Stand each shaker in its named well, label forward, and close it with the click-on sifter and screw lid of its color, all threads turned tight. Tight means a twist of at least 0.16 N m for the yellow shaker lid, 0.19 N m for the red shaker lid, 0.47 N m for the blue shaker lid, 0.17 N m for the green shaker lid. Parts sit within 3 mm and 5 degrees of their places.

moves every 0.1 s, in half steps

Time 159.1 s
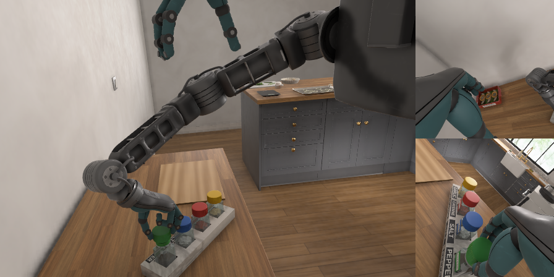C521 R465621401501600500589499545039t515520624i524574625m506574625r490543556e498543448 L499509362501600500590499544096t515512623i521394624m504394625r487393622e565479295

R500510500
R501510498
R500510500
R500512500
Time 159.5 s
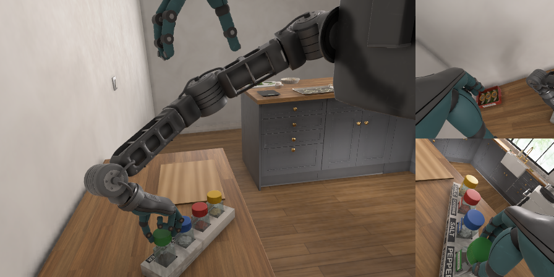C521 R466623401501600500589499545039t515520624i524574625m506574625r490543556e498544447 L499509362501600500590499544096t515512623i521394624m504394625r487393622e565479295

R498512499
R498510499
R500510500
R500510500
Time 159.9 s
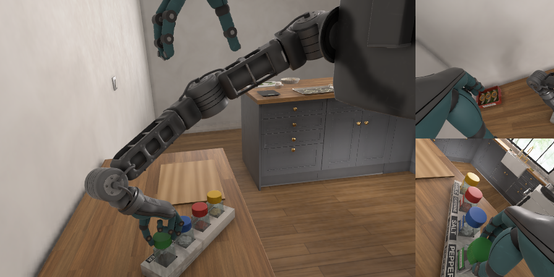C521 R465626401501600500590499545039t515520624i524574625m506574625r490543556e499545446 L499509362501600500590499544096t515512623i521394624m504394625r487393622e565479295

R500506500
R500504500t502527493
R500500500t503530491i498485497m499487496
hold
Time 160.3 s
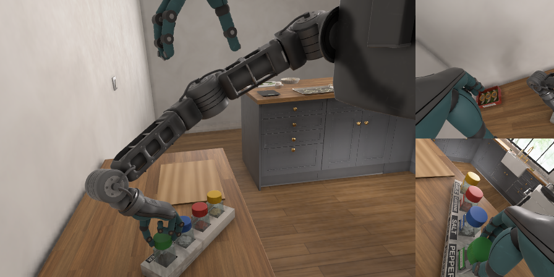C521 R465626401501600500589499545039t515520624i524574625m506574625r490543556e499545445 L499509362501600500590499544096t515512623i521394624m504394625r487393622e565479295

hold
hold
hold
hold
R500502500500536500500t502524494i499487497m501489497
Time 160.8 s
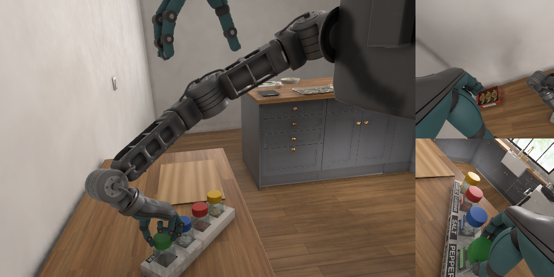C521 R465626401501600500591499542039t516521624i523575625m506574625r490543556e499545445 L499509362501600500590499544096t515512623i521394624m504394625r487393622e565479295

R500502500500574500500
R499504502499596502500t501528492i499485497m500487496
R499504502499604502500t502531490i498483496m499485495
R499504502500608500500t502534489i498481496m499484495
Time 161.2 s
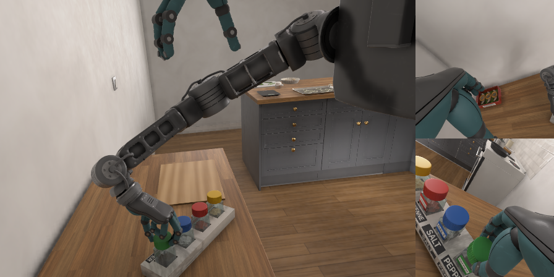C521 R465626401500600500596500472039t515521624i524575625m506574625r490543556e500548457 L499509362501600500590499544096t515512623i521394624m504394625r487393622e565479295

R499504502500610500500t503534489
R499504502499610502500
R500504503497610500500
R500504503497608500500
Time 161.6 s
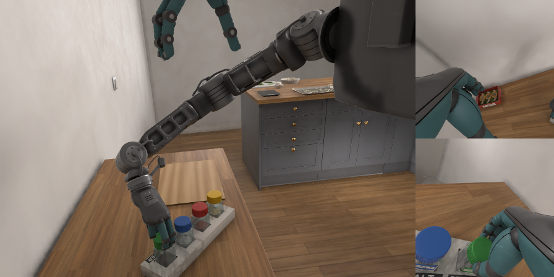C521 R465626401500600501546501411039t515521624i524574625m506574625r490543556e507549479 L499509362501600500590499544096t515512623i521394624m504394625r487393622e565479295

R500504503500604500500
R500504503500592500500
R500504503499578502500
R500502503499558502500
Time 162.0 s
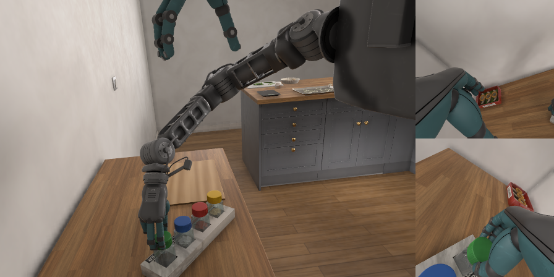C521 R465626402500600501484501401039t515520624i524574625m506574625r490543556e512545493 L499509362501600500590499544096t515512623i521394624m504394625r487393622e565479295

R502502501499530502500
Rt502520495i499490498m500491497
Rt500502500i500499500m500499500
Rt500498500i500502500m500502500
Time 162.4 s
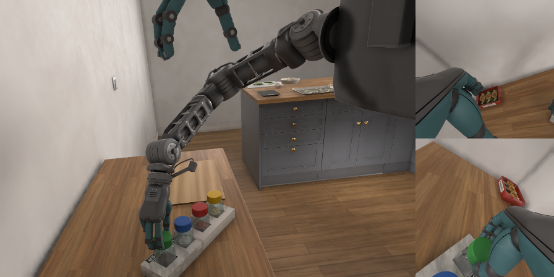C521 R465626402500600501477501403041t515519625i524575625m506575625r490543556e513545495 L499509362501600500590499544096t515512623i521394624m504394625r487393622e565479295

Rt500496500i500504500m500504500
Rt500492500i500508500m500508500r500499502
Ri499508500m500507500r500499505
Rt500496500i499503500m500503500r500499505
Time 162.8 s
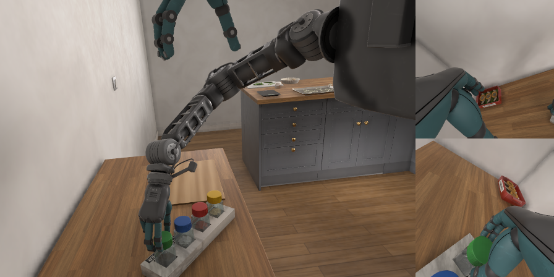C521 R465627402500600501477501403056t515512625i524583625m506582625r490542559e513545495 L499509362501600500590499544096t515512623i521394624m504394625r487393622e565479295

Ri500499500r500499505
Rt500501500r500499505
Rt500501500m500499500r500499505
R500498500500488500500i500499500
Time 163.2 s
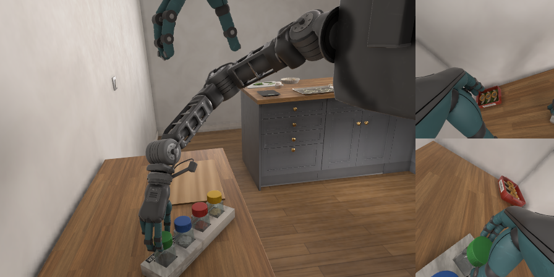C521 R465627402500600501478501403054t515512624i524581625m506581625r490541565e513545495 L499509362501600500590499544096t515512623i521394624m504394625r487393622e565479295

R500494500500460500500
R500490500500436500500
R500490497500418500500
R500492497500404500500
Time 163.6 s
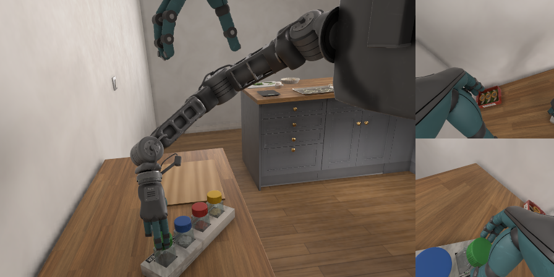C521 R466625402500600501528501404054t515512624i524581625m506581625r490541566e510546489 L499509362501600500590499544096t515512623i521394624m504394625r487393622e565479295

R500494497500396500500
R498498499500394500500
R498500499501392498500
R500500500503390500500
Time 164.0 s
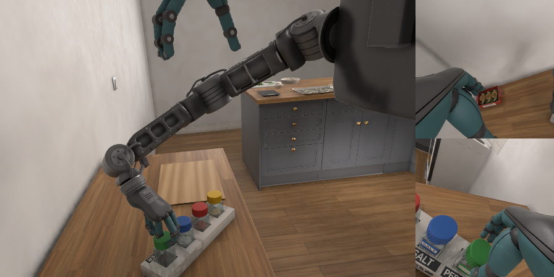C521 R465624401501600499588499453054t515512624i524581625m506581625r490541566e503548469 L499509362501600500590499544096t515512623i521394624m504394625r487393622e565479295

R498504499502390501500
R500508500502392501500
R500510500503398502500
R499512502503410502500t500503500i500496500m500497500
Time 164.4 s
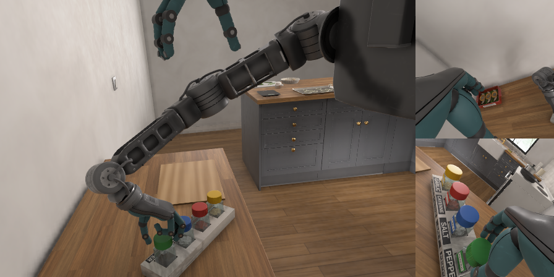C521 R466626401501600499596500528054t515512625i524581625m506581625r490541566e499546450 L499509362501600500590499544096t515512623i521394624m504394625r487393622e565479295

R499510502503442502500t500512500i500488500m500488500
R500504500502476501500i500488500
R499500502t500510500i500498500m500495500
Rt501509499i499496499m500497499
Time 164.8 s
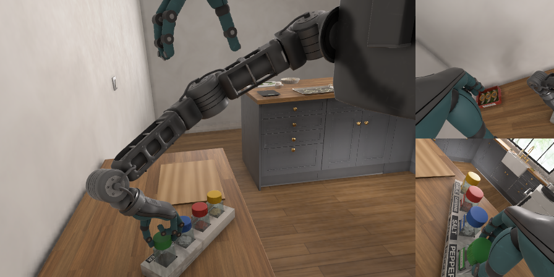C521 R465626401501600500589500545042t515518625i524575626m506574626r490541566e499545446 L499509362501600500590499544096t515512623i521394624m504394625r487393622e565479295

Rt502522494i498489497m500491496r500500497
R500502500500502500500t502527492i498484496m500486495
R500502500500530500500t502523494i498486497m500489496r500500497
R500500500500564500500t502525494i498485497m500487497r500500497
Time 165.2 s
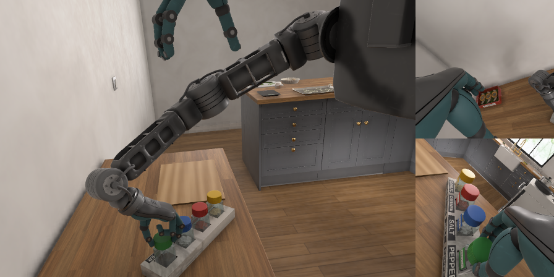C521 R465627401500600500595500530039t515520624i524574625m506574625r490541563e499546446 L499509362501600500590499544096t515512623i521394624m504394625r487393622e565479295

R499500502500590500500t503528493i498483497m499486496
R499502502500602500500t503531491i498482496m499484495r500500497
R499502502500608500500t504535489i498480495m499483494r500501497
R499502502499608502500m500483494
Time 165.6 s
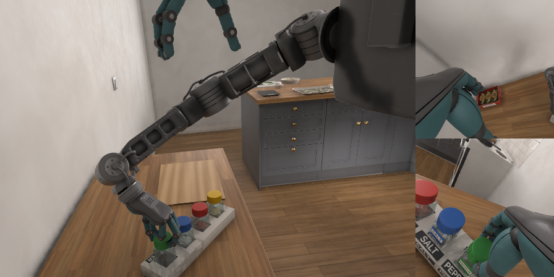C521 R465627401500600501590500457039t515520624i524573626m505573625r490541559e501548461 L499509362501600500590499544096t515512623i521394624m504394625r487393622e565479295

R499502502499608502500r500501497
R500502503497610500500
R500502503497608500500
R500502503500604500500r500501499
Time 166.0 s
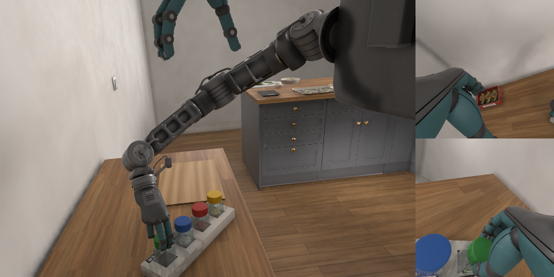C521 R465627401500600501532501405039t515520624i524573626m506573625r490542556e508549483 L499509362501600500590499544096t515512623i521394624m504394625r487393622e565479294

R500502503500594500500
R500502503499580502500e525486551
R502502501499564502500e522498534
R503502500499536502500
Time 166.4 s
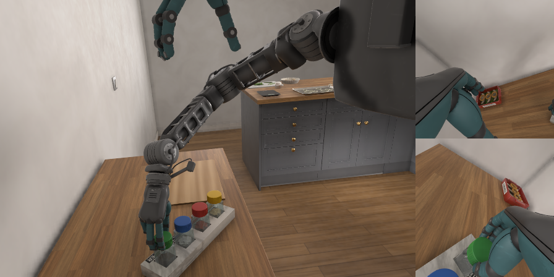C521 R466627401500600501478501402039t514520624i524573626m506573625r490543556e514546494 L499509362501600500590499544096t515512623i521394624m504394625r487393622e565480295

Rt503523495i498487498m500489497
R500500500t501505499i500497499m500497499
Rt500499500i500502500m500501500
Rt500497500i500504500m500504500
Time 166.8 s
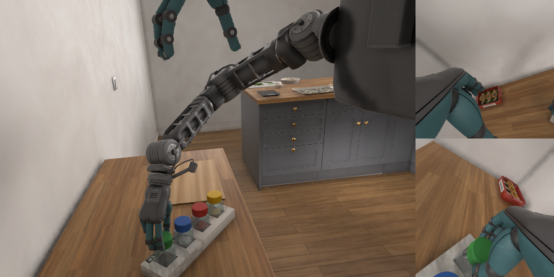C521 R466627401500600501476501403042t515518625i525575626m506575625r490543556e514546495 L499509362501600500590499544096t515512623i521394624m504394625r487393622e565480295

Rt500493500i500506500m500506500r500500501
Rt500492500i499508500m500508500r500499505
Rt500495500i499504500m500504500r500497506
Rt500499500r500498507
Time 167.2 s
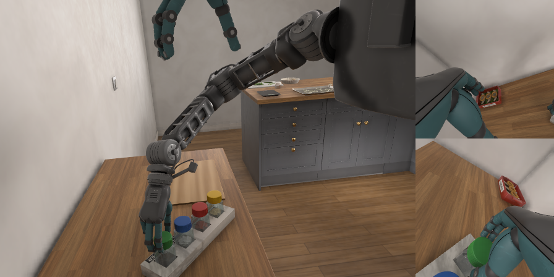C521 R466627401500600501477501403056t515511625i524582626m506582625r490541561e514546495 L499509362501600500590499544096t515512623i521394624m504394625r487393622e565480295

Rt500502500i500499500r500499505
Rr500500504
R500498500500492500500
R500494500500466500500
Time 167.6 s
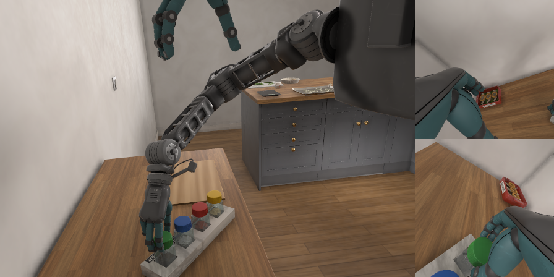C521 R466627402500600501482501402054t515513625i524581626m506581625r490540566e514546495 L499509362501600500590499544096t515512623i521394624m504394625r487393622e565480295

R500490500500442500500
R498490499500422500500
R498492499501406498500
R498494499500396500500
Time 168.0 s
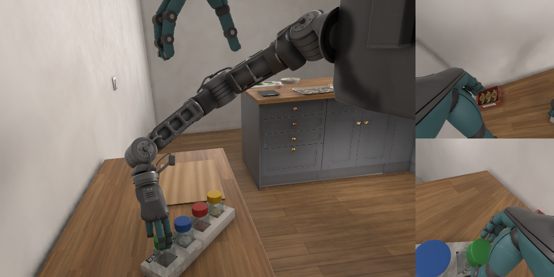C521 R465625401500600500542500409054t515513625i524581626m506581625r490540566e510548486 L499509362501600500590499544096t515512623i521394624m504394625r487393622e565480295

R498496499500392500500
R500500500500392500500
R500500497502392501500
R498504499502390501500
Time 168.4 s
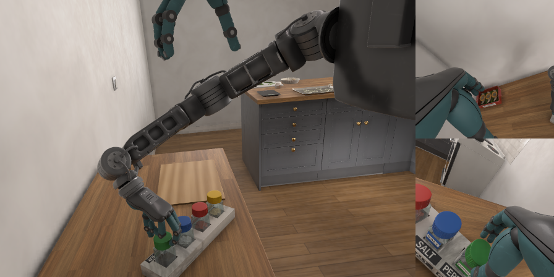C521 R465625401500600499595500467054t515513625i524581626m506581625r490540566e502549465 L499509362501600500590499544096t515512623i521394624m504394625r487393622e565480295

R498506499503390500500
R500510500504396501500
R500512500503406502500t500501500i500499500m500499500
R499508502502434501500t500512500i500488500m500488500
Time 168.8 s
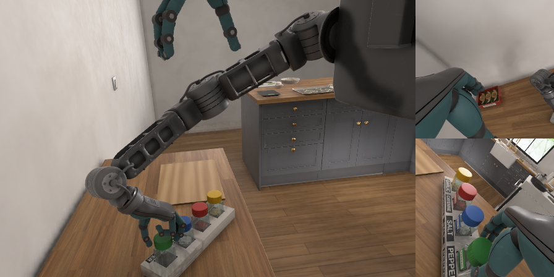C521 R466627401501600499592499538053t515513625i524581626m506581625r490540566e499546447 L499509362501600500590499544096t515512623i521394624m504394625r487393622e565480295

R499504502502470501500
Rt500507500i500492500m500493500
Rt501509498i499497499m500497498r500500499
Rt503522494i498491497m500492496r500500497
